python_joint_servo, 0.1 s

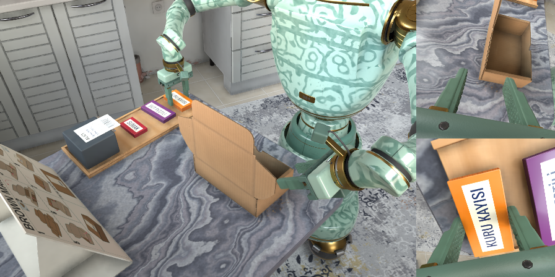R joints 41 71 -40 122 105 -109 -6, 409 -355 27, -1 0 -100, 99 -11 -1, 57. L joints 75 33 -25 65 143 -131 -20, 618 240 213, -2 -76 -64, -100 4 -1, 48. Torso joints 213. Base. Camera 1082 493 752, -52 -55 -65, -70 72 -5
right.servo_j([0.710, 1.241, -0.693, 2.132, 1.831, -1.901, -0.108])
right.gripper.move(0.057)
left.servo_j([1.312, 0.584, -0.434, 1.127, 2.489, -2.290, -0.356])
left.gripper.move(0.048)
torso.move(0.213)
base.move(0.000, 0.000, 0.000)

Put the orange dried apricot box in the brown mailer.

right.servo_j([0.788, 1.239, -0.703, 2.154, 1.918, -1.981, -0.041])
right.gripper.move(0.055)
left.servo_j([1.285, 0.557, -0.429, 1.160, 2.441, -2.250, -0.360])
